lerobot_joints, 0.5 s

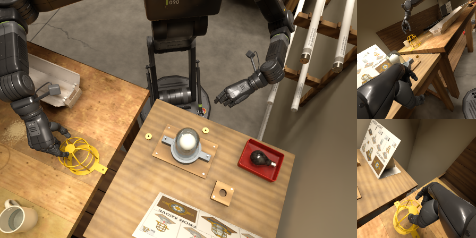R joints 67 79 -67 88 93 -51 16, 500 -451 198, 2 29 -96, 100 -6 0, 27, tips 15 18 124, 15 77 126, 6 43 75, -10 40 66, -22 39 60. L joints 10 42 -23 113 85 -63 -39, 346 120 59, -5 -35 -94, -36 88 -31, 27, tips 15 -18 124, 16 -76 125, 6 -44 74, -10 -40 66, -22 -39 60. Torso joints 391. Base. Camera 789 -173 947, -39 10 -91, 16 99 4
{"right_j1.pos": 67.4, "right_j2.pos": 78.6, "right_j3.pos": -66.6, "right_j4.pos": 88.2, "right_j5.pos": 92.9, "right_j6.pos": -51.4, "right_j7.pos": 15.5, "right_grip.pos": 29, "right_thumb_x.pos": 15.0, "right_thumb_y.pos": 17.5, "right_thumb_z.pos": 124.4, "right_index_x.pos": 14.9, "right_index_y.pos": 76.6, "right_index_z.pos": 125.7, "right_middle_x.pos": 6.2, "right_middle_y.pos": 43.3, "right_middle_z.pos": 74.5, "right_ring_x.pos": -9.9, "right_ring_y.pos": 40.2, "right_ring_z.pos": 66.3, "right_little_x.pos": -21.6, "right_little_y.pos": 38.9, "right_little_z.pos": 59.6, "left_j1.pos": 10.3, "left_j2.pos": 41.6, "left_j3.pos": -22.8, "left_j4.pos": 112.9, "left_j5.pos": 84.7, "left_j6.pos": -63.1, "left_j7.pos": -39.4, "left_grip.pos": 28, "left_thumb_x.pos": 15.2, "left_thumb_y.pos": -17.5, "left_thumb_z.pos": 124.2, "left_index_x.pos": 15.5, "left_index_y.pos": -75.8, "left_index_z.pos": 125.5, "left_middle_x.pos": 6.3, "left_middle_y.pos": -43.6, "left_middle_z.pos": 74.1, "left_ring_x.pos": -9.9, "left_ring_y.pos": -40.0, "left_ring_z.pos": 66.1, "left_little_x.pos": -21.5, "left_little_y.pos": -38.8, "left_little_z.pos": 59.7, "t1.pos": 391.0, "forward.pos": 0.0, "left.pos": 0.0, "turn_left.pos": 0.0}

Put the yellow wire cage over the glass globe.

{"right_j1.pos": 65.5, "right_j2.pos": 79.0, "right_j3.pos": -67.4, "right_j4.pos": 88.7, "right_j5.pos": 91.4, "right_j6.pos": -48.2, "right_j7.pos": 17.2, "right_grip.pos": 29, "right_thumb_x.pos": 15.0, "right_thumb_y.pos": 17.4, "right_thumb_z.pos": 124.3, "right_index_x.pos": 15.3, "right_index_y.pos": 76.8, "right_index_z.pos": 125.6, "right_middle_x.pos": 6.2, "right_middle_y.pos": 43.3, "right_middle_z.pos": 74.7, "right_ring_x.pos": -9.9, "right_ring_y.pos": 40.3, "right_ring_z.pos": 67.0, "right_little_x.pos": -21.2, "right_little_y.pos": 38.9, "right_little_z.pos": 58.9, "left_j1.pos": 10.3, "left_j2.pos": 41.6, "left_j3.pos": -22.8, "left_j4.pos": 112.9, "left_j5.pos": 84.7, "left_j6.pos": -63.1, "left_j7.pos": -39.4, "left_grip.pos": 29, "left_thumb_x.pos": 15.3, "left_thumb_y.pos": -17.5, "left_thumb_z.pos": 124.2, "left_index_x.pos": 15.9, "left_index_y.pos": -75.7, "left_index_z.pos": 125.4, "left_middle_x.pos": 6.3, "left_middle_y.pos": -44.0, "left_middle_z.pos": 74.2, "left_ring_x.pos": -10.0, "left_ring_y.pos": -40.1, "left_ring_z.pos": 66.2, "left_little_x.pos": -21.0, "left_little_y.pos": -38.8, "left_little_z.pos": 59.1, "t1.pos": 391.0, "forward.pos": 0.0, "left.pos": 0.0, "turn_left.pos": 0.0}
